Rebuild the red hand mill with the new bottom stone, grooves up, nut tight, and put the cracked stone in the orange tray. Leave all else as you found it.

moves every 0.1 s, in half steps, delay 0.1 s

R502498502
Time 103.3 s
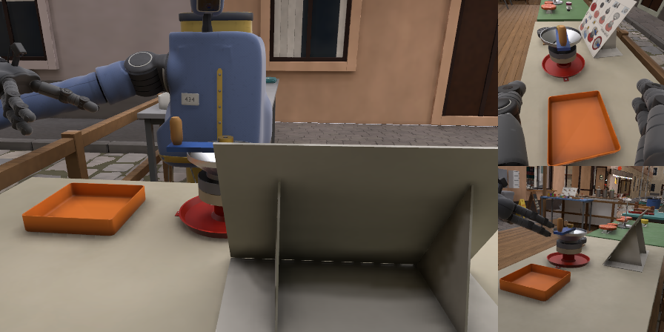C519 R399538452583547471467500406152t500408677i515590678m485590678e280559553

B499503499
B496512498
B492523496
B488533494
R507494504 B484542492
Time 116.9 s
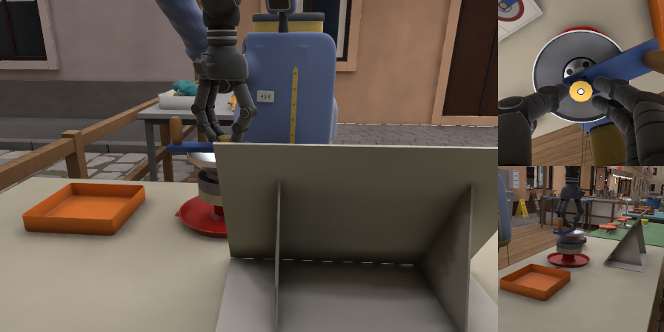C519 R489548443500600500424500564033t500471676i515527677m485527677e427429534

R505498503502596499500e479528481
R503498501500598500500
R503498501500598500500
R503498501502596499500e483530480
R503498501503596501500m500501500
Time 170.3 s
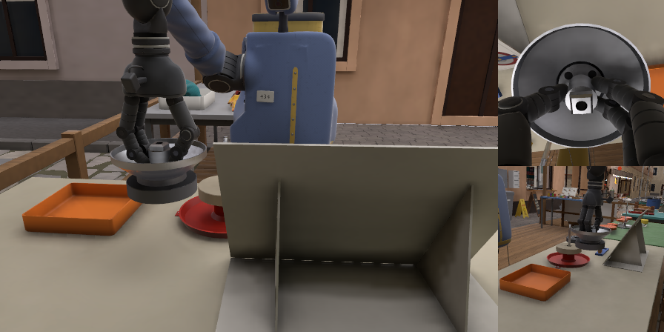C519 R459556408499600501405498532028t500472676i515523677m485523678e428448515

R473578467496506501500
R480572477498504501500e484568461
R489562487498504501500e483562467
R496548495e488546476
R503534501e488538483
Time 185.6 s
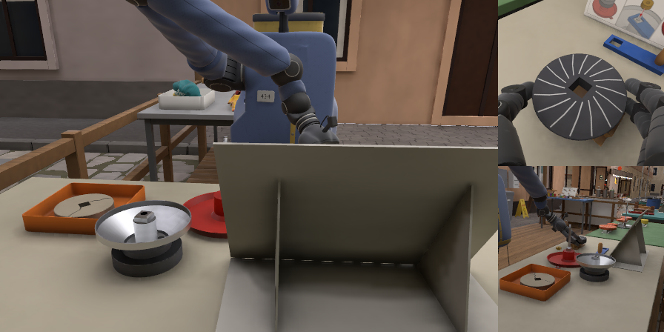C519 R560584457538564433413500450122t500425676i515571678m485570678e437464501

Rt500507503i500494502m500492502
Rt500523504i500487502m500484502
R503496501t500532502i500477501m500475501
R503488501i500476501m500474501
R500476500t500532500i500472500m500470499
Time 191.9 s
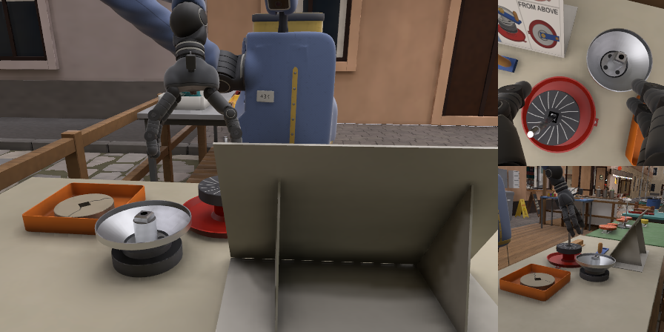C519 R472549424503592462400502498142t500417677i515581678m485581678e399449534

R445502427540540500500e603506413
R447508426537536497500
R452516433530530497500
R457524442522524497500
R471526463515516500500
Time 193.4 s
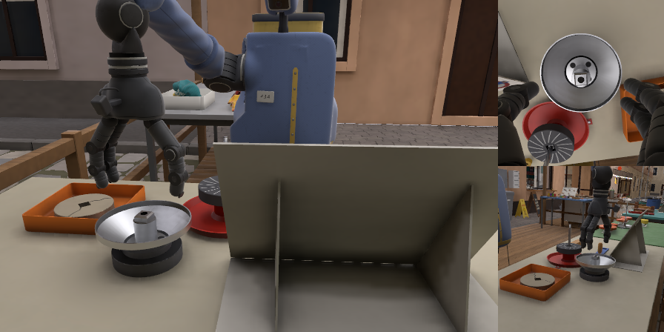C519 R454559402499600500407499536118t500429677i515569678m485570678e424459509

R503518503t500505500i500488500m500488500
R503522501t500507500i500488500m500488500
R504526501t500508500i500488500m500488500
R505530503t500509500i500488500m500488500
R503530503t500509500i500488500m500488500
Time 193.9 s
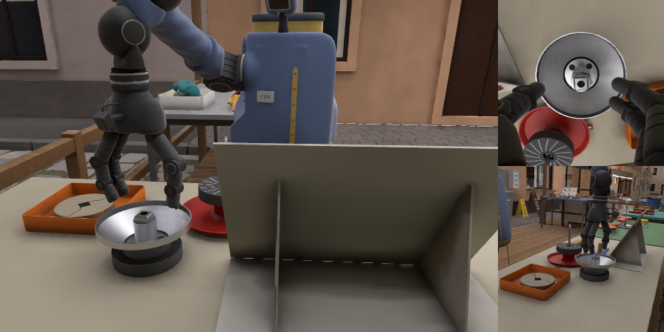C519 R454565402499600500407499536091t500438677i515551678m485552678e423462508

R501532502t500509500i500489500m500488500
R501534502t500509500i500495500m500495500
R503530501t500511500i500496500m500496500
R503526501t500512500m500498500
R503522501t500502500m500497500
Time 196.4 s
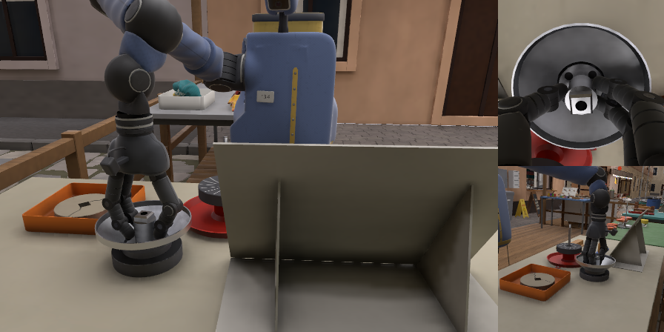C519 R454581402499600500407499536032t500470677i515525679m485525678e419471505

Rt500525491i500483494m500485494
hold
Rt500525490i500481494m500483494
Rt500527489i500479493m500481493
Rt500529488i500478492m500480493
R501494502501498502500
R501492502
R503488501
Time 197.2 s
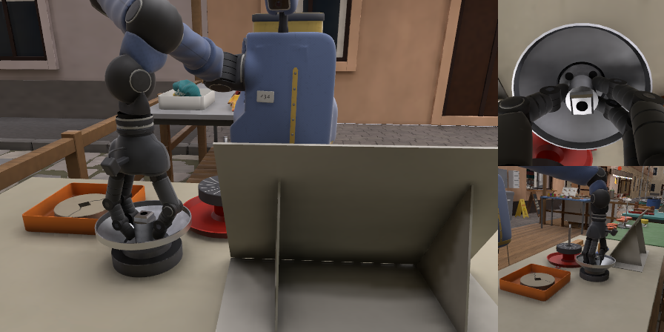C519 R454582402499600500407499536028t500473676i515524678m485524678e419470505

R501486502
R503482501
R503476503
R505470503
R503464503
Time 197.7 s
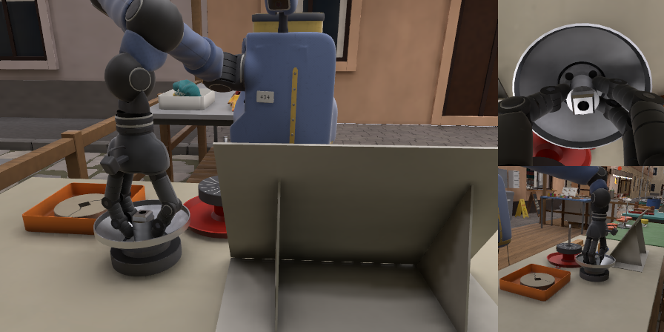C519 R454581402499600500407499536028t500474676i515525678m485524678e419470505

R503452501
R503446503
R506444506
R507442508501498502500t500527488i500477491m500479491
R509434510e521472506
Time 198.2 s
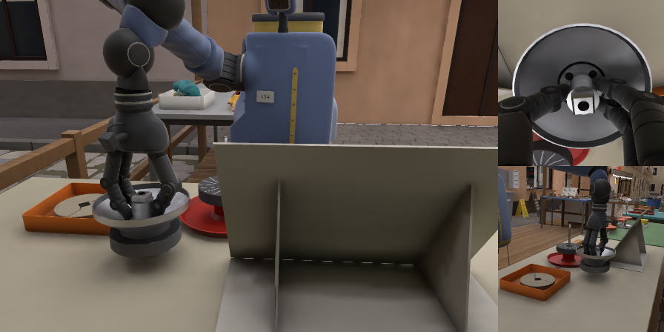C519 R455569402499600500407499535028t500474676i515525678m485525678e422463508

R514428517500498500500e518468509
R520422523500496500500e519460515
R527416531500496500500e531442524
R533410538500496500500e532436530
R540410548500494500500e522446531
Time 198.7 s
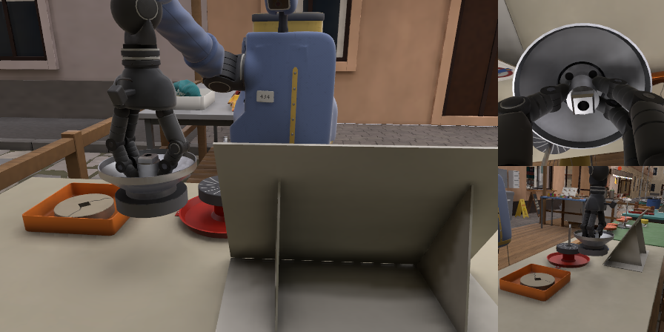C519 R459551408499600500405499533028t500474676i515525678m485524678e426448516

R547416554500494500500e522442537
R551424562502494499500e528436542
R555430567e521446540
R560438569500496500500e507460536
R560448571500494500500e501470531
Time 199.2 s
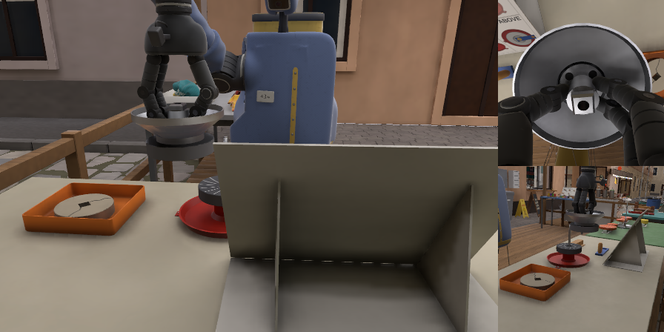C519 R471533422498600500404499528028t500474676i515525678m485524678e428435526

R560460571e500476525
R560472569502496499500e498484520
R550488558e495492510
R537504545e492502502
R522512524502500499500e492508494
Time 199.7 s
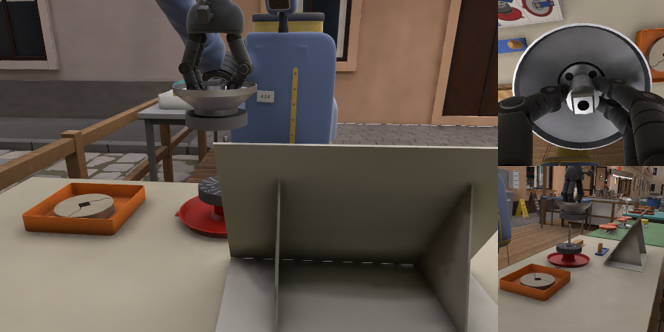C519 R486526440498600499403498524028t500474676i515525678m485524678e427428535

R511512509e494512489
R505502503e498508492
Re501504496
hold
R503490503
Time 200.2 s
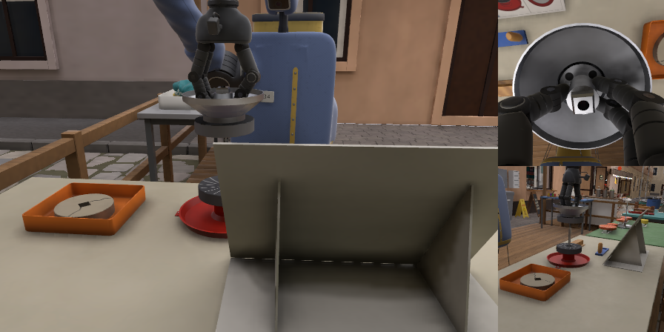C519 R489530443498600500403498524028t500474676i515525678m485524678e425429534

hold
hold
R503500501
R504510501
R504512501
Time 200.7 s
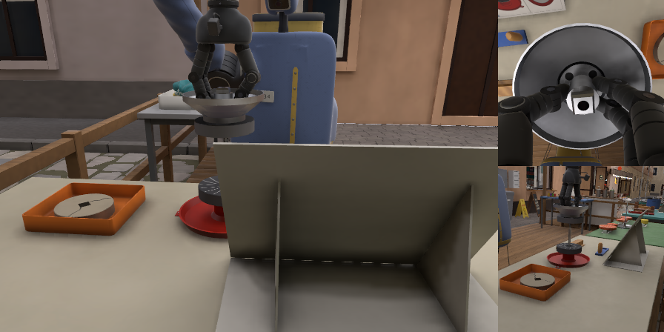C519 R489532443498600500403498524028t500474676i515525678m485524678e424431533

R503508501
hold
R503492503
hold
R503490501
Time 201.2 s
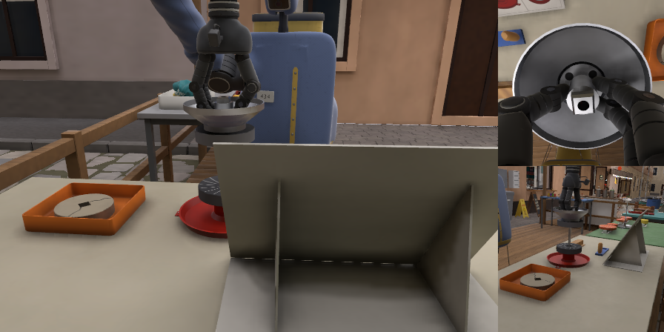C519 R489535443498600500403498524028t500474676i515525678m485524678e423432532

hold
R501494497504500501500
R502498493509500501500
R503500489511500501500
R504500492510500499500
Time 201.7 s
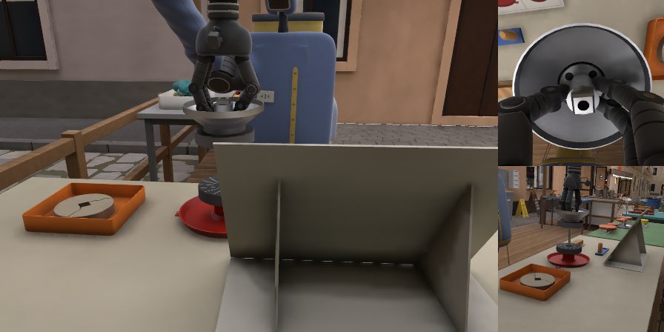C519 R489536442498600503403497524028t500474676i515525678m485524678e426432530

R501500497
R500500500e506504492
R501498502e505504494
R503498501e505504494
R503496501e503504495
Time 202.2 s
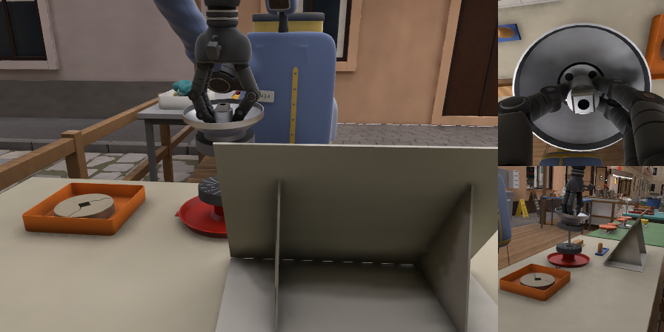C519 R489539441499600508403497524028t500474676i515525678m485524677e428434527

Re505502494
hold
hold
R503492503496500501500
R504496507492500502500
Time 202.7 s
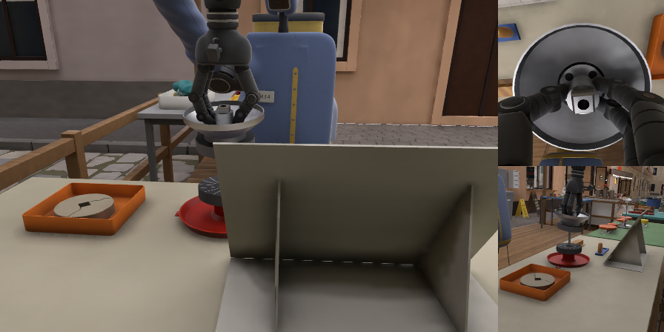C519 R489540442499600507403497524028t500474676i515525678m485524678e427435527

R503502510489500504500
R504508511489500504500
R503518510492500501500
R504530505e486518490
R503544503e491524480
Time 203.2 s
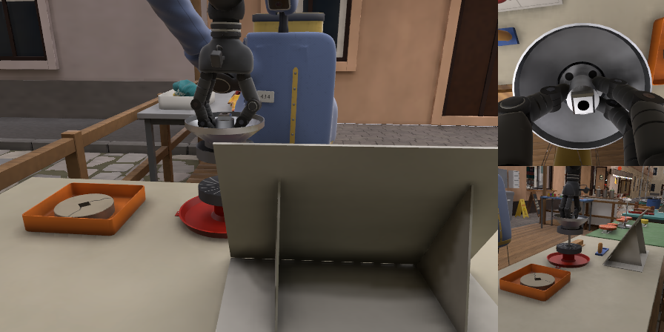C519 R489546443497600500403497524028t500474676i515525678m485524678e423436529

R503552501e490530476
R501546502e491528478
R501534504498500501500e492524482
R503522503e496518487
R503512501e499514490
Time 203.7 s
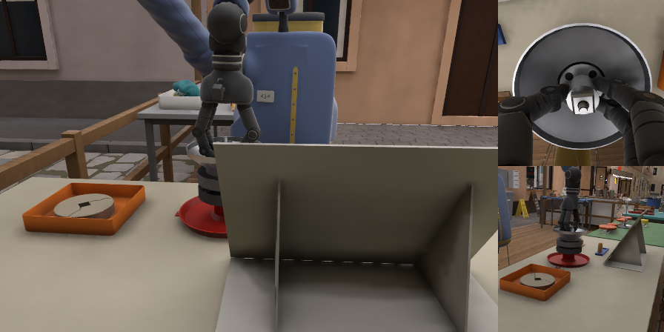C519 R489560443497600500403497524028t500474676i515525678m485524678e420443524

R503498501e500506494
Re501504496
hold
hold
R503502501500498500500t500520492i500482493m500484494
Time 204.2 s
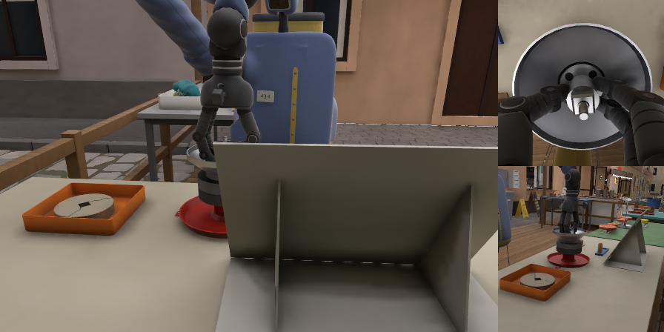C519 R489562443497600499403497524028t500474676i515525678m485524677e419444523

Rt500507498i500494498m500494498
R503500501t500499500i500501500m500501500
R503496501t500498500i500502500m500502500
R503484501500502500500t500497500i500503500m500503500
R501468502t500496500i500503500m500503500
R501440502t500491500i500510500m500510500e512472519
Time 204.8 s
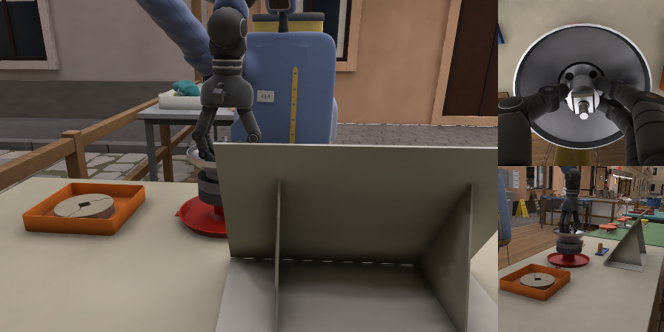C519 R490561443497600499403497524034t500471676i515528678m485528678e419444523

R505420503i500508500m500509500
R511418501496498501500m500506500
R518432492490494503500
R543456476480490504500
R570482461470486505500
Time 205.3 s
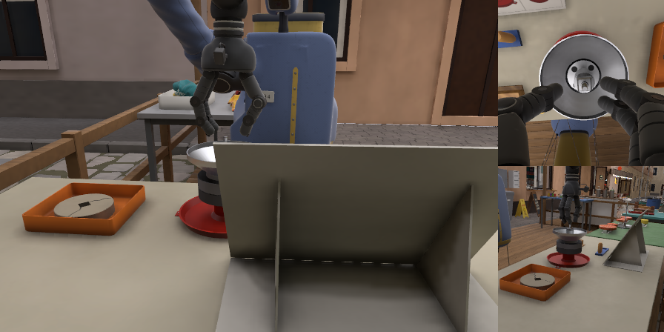C519 R491542442497600495403498523051t500462676i515536678m485537678e423434530

R590506453456478508500e532492490
R597524448445474505500e525500486
R596536451440472502500
R589544451439472498500
R586556454441472493500
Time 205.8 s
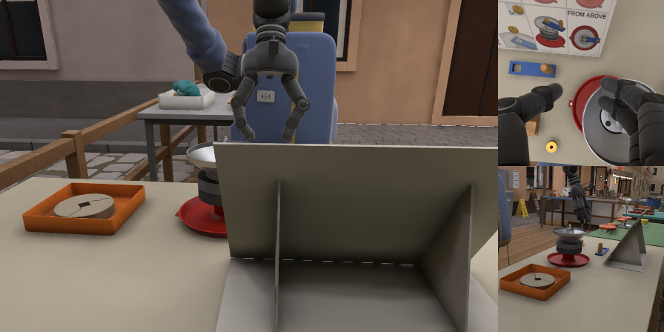C519 R513545428496589455400497503052t500462676i515537678m485537678e432433527

R583566457444472490500e497562444
R568570464453476490500e496570440
R548572474464482492500e492576442
R528560489477490495500e490564455
R512544498488494495500e489546472
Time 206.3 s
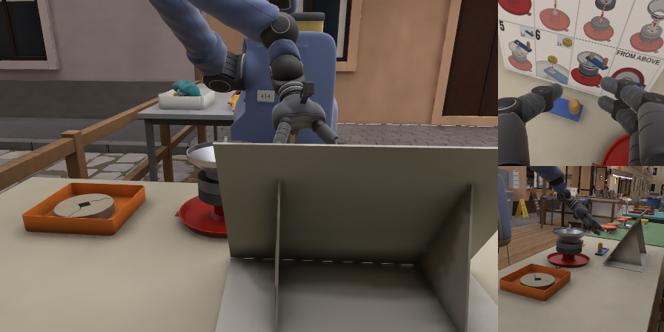C519 R534564415515560422402499480052t500462676i515537678m485537678e434450511

R505522503
hold
hold
hold
R503514501
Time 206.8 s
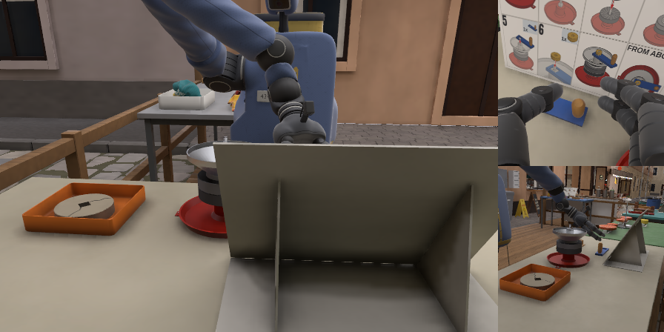C519 R534568415517557420402500479052t500462676i515537678m485537678e433452509

R501532502500502500500
R501554502
R503566501
R503556501e507540475
R501538504e505526484
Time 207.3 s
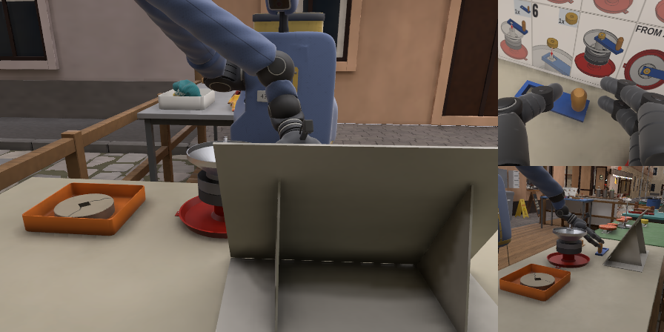C519 R534579415517557420402500479052t500462676i515537678m485537678e434460504

R501518504
hold
hold
hold
Rt500508500i500491500m500492500
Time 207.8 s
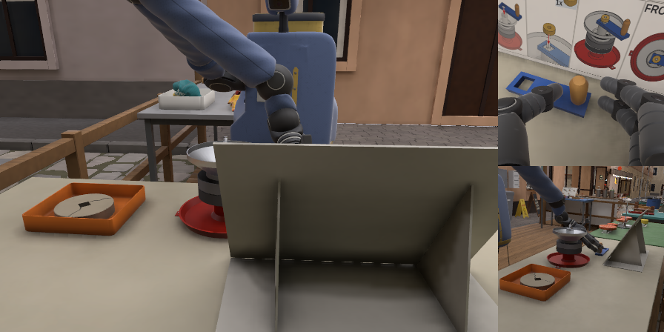C519 R534585415517557420402500479052t500462676i515537678m485537678e435463502

Rt500512500i500487500m500488500
Rt500512500i500487500m500489500
Rt500512500i500487499m500488500
Rt500504500i500494499m500489500
Rt500497500i500495500m500495500
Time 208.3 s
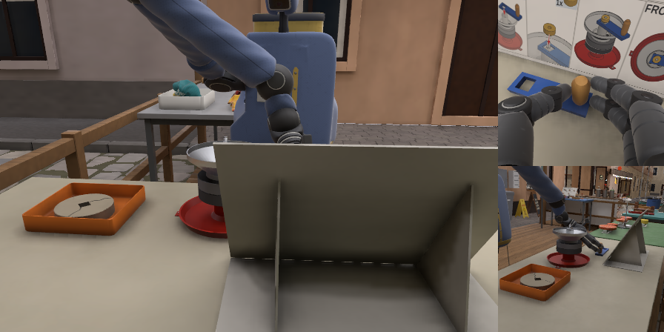C519 R534585415517557420402500479021t500477677i515521678m485520678e435463502

Ri500500499m500499500
Rt500513496i500493498m500494498
Rt500525491i500485494m500485494
Rt500531487i500478491m500479491
R503492501
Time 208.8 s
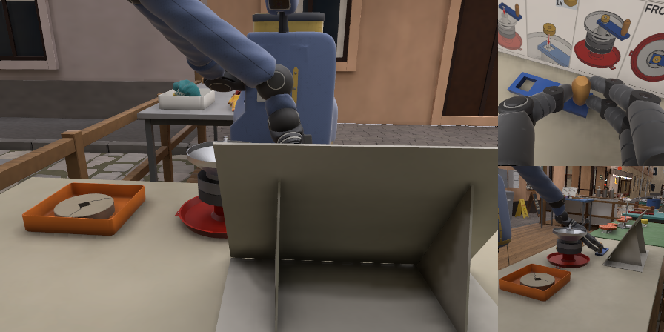C519 R534585415517557420402500479018t500479676i515520678m485518678e435463502

R503480501t500527488i500477491m500479491
R501460502
R501438504
R495412506e482452537
R484392509e472440551
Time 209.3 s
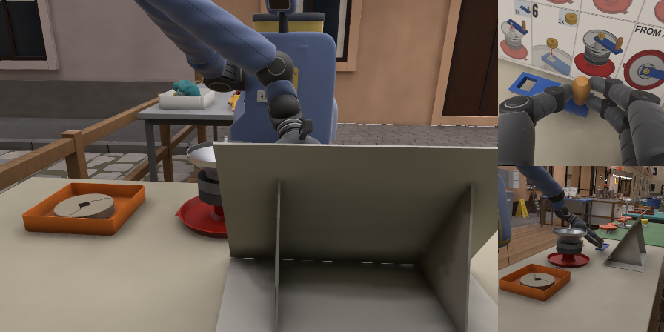C519 R534575415517557420402500479017t500479676i515519678m485518678e434458505

R473380515e459438563
R460382521e447442571
R446388528e434452577
R432396532500502500500e423462583
R422408537e414472588
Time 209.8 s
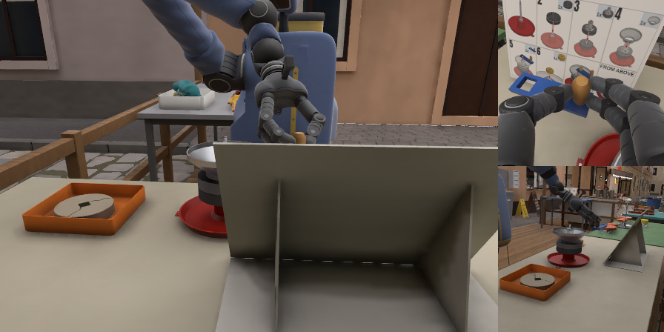C519 R522544420516557420402500480017t500479676i515519678m485518678e422441524

R413418542e407484592
R405432545e400496595
R397444547e396510596
R392458549e392524597
R388472552500502500500e392536597
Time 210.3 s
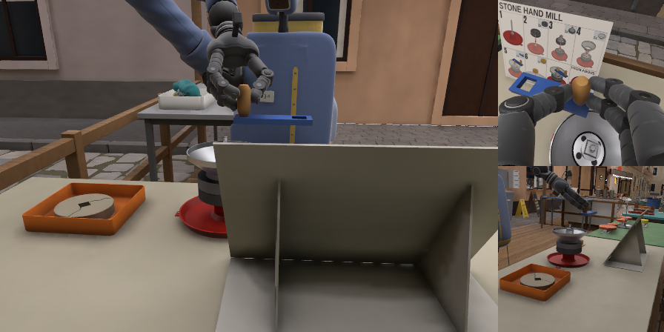C519 R493524434516557419402500480017t500479676i515519678m485518678e391437557

R388490552e394550596
R388508552e395566594
R401528546e397592572
R425546534e410604541
R454552519e441580521
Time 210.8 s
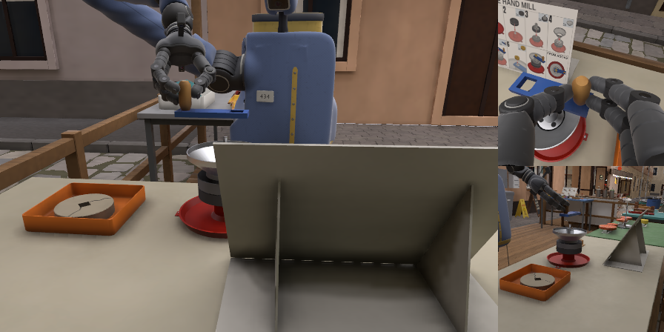C519 R466527446516557419402500481017t500479676i515519678m485518678e369451576

R482542510e471544507
R499524504e487522500
R503508503
hold
hold
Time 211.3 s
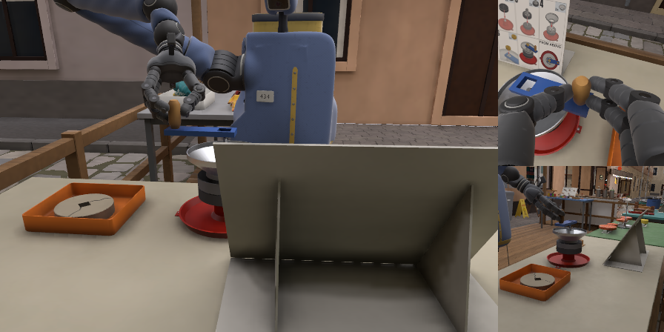C519 R462536448515557419402500481017t500479676i515519678m485518678e361462578

hold
R503506501499500496500
R503516503498498494500
R501526504
R501530504501498496500
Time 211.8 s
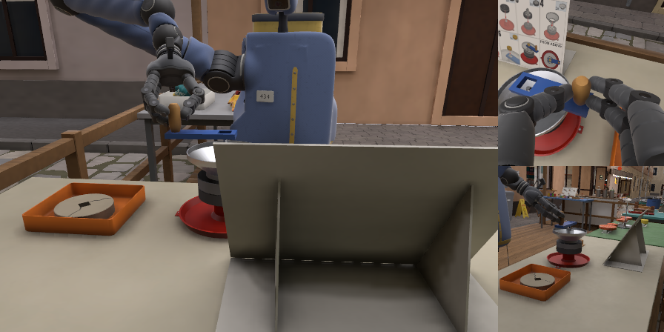C519 R461540448517556419402502480017t500479676i515519678m485518678e359466578

R503526501
R503518501
R503514503e492512502
R503510503
R503502501
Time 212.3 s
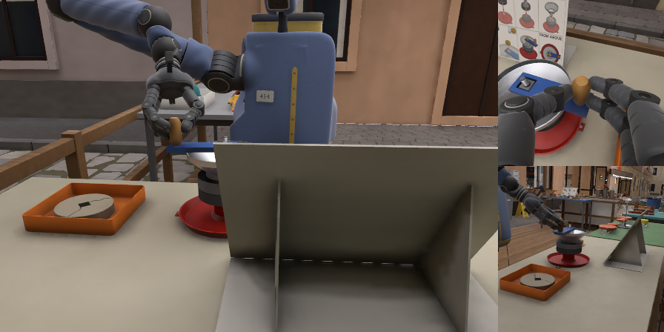C519 R462545448519556419402504480017t500479676i515519678m485518678e358469577

R503502501
hold
hold
R503498501500498500500t500520491i500482493m500484494
Rt500507497i500494498m500494498
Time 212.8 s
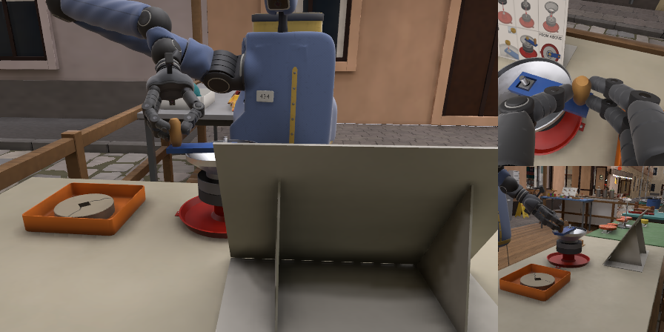C519 R462546448519556420402504480017t500479676i515519678m485518678e357469577

R503498501t500499500i500501500m500501500
R504494501t500498500i500502500m500502500
R504484501t500497500i500503500m500503500
R503470501t500496500i500504500m500504500
R503450503t500488500i500511500m500513500
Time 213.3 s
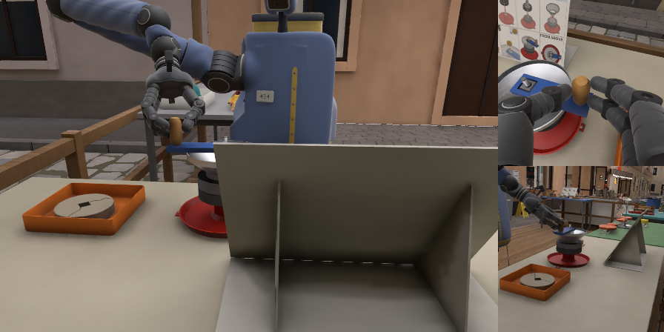C519 R462544448519556420402504479024t500475676i515523678m485521678e357470577

R505438503t500490500i500510500e508474518
R514450506503500501500t500494500e514468510
R531468511505498503500
R557488520512496505500
R580502529520492504500
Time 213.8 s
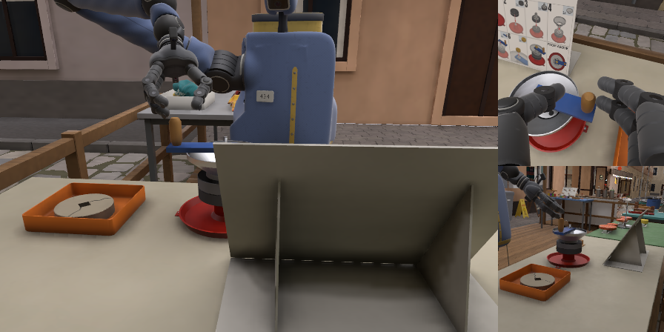C519 R466533450520559422403504478045t500465676i515533678m485533678e361462579

R602512537528488508500e567432447
R611518540533484511500e585424437
R613524540538482515500e595430428
R609532539541480516500e601442422
R606538538541480518500e608452416
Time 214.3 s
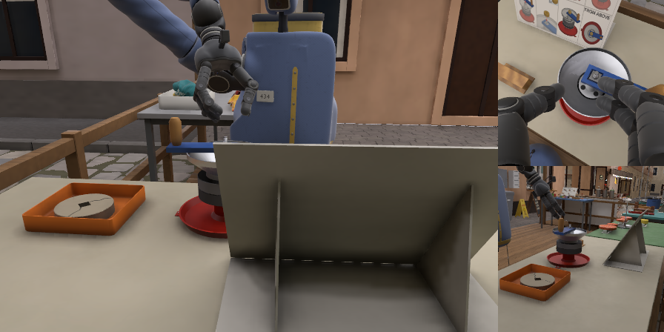C519 R497540461521583449406502465045t500465676i515533678m485534678e388439558

R604542536541480518500e615460411
R599550534540480519500e620472410
R594556531536480520500e622486409
R586568527534482521500e624500408
R579582525531482519500e626514408
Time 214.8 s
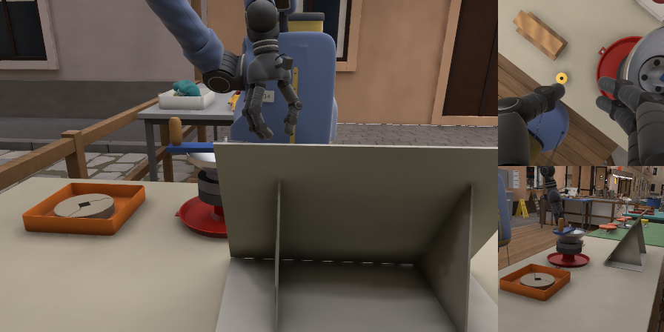C519 R521554470512597481413501450045t500465676i515533678m485534678e416431539

R561584521524486517500
R538580513517490514500
R517562507509494508500
R506542505
R503522503500498500500
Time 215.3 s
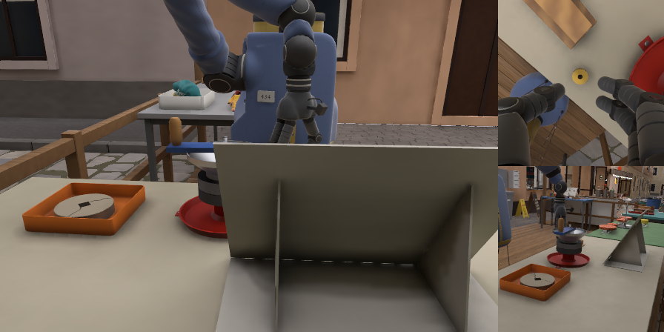C519 R532575474500600499419499442045t500465676i515533678m485534678e442437519

R503506501
R503498501500500500500
R503498501
hold
R502510499
R502526499
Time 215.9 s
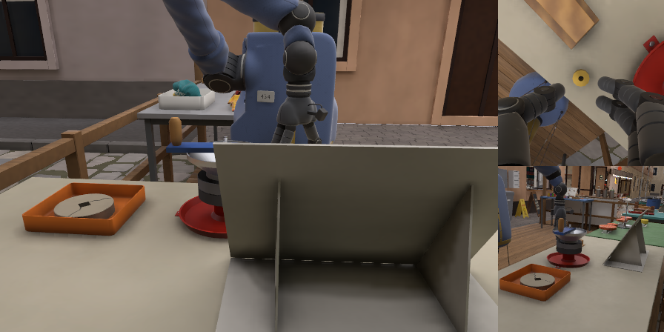C519 R532577474500600499419500441045t500465676i515533678m485534678e442439517

R502546499e507526475
R503560501e509534470
R503554501e506534471
R501538502e502526479
R503516501
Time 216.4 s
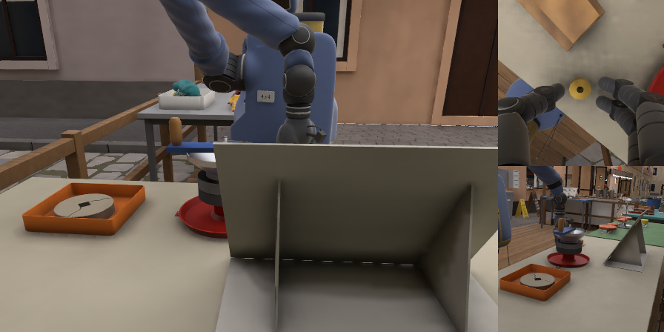C519 R532590474500600500419500441045t500465676i515533678m485534678e444445511

R503504503
hold
hold
Rt500501500i500499500m500499500
Rt500510500i500490500m500491500
Rt500511500i500488500m500489500
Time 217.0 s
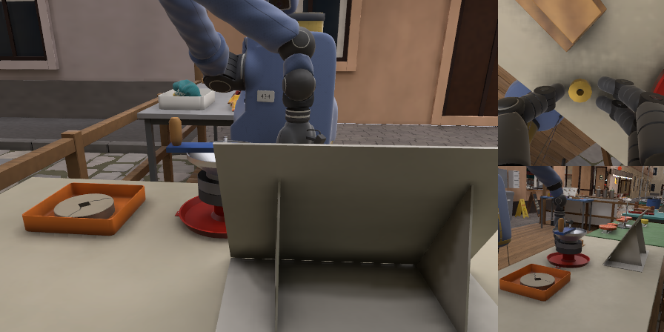C519 R532592474500600499419499441044t500466676i515533678m485533678e445447509

Rt500512500i500488500m500489500
Rt500501500i500499500m500497500
Rt500503498i500498498m500500499
Rt500507497i500494498m500498499
Rt500510496i500492497m500495498
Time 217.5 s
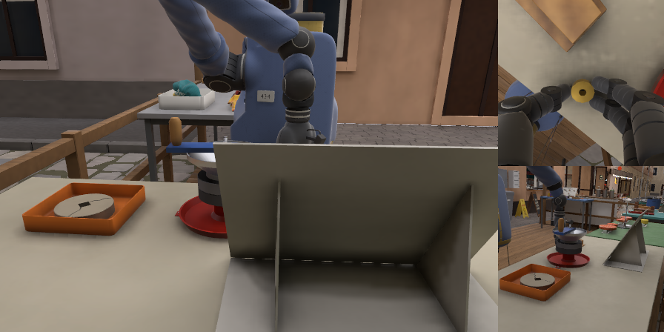C519 R532592474500600499419500441026t500476676i515524678m485524677e444447509

hold
R503490501i500491497m500494498
R503478501t500508498
R501458502i500491498
R498438501500498500500
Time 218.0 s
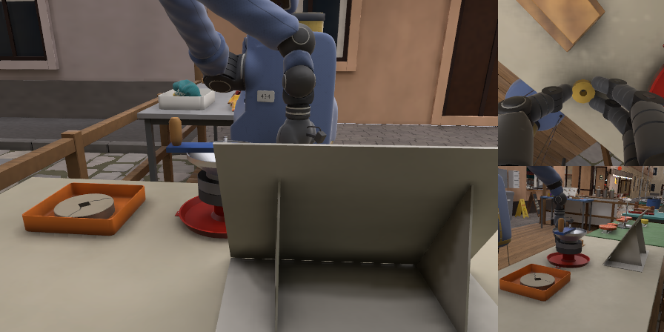C519 R532589474500600499419500441024t500477676i515524678m485523677e444446510

R492414494500496500500e484456543
R482396491500492500500e481446554
R469386482501490502500e475446560
R456388474501490502500e473452561
R445396465502490499500e470458558
